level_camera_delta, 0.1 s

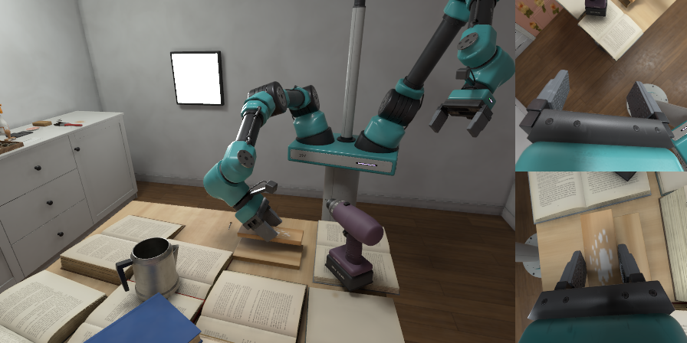R 28 475 691, 68 71 -18, -26 0 -96, 52. L 509 229 776, -57 74 -36, -39 15 91, 94. Camera 572, -1 40 91, 100 2 0

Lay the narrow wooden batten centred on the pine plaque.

R502501476500501500491 L500500500
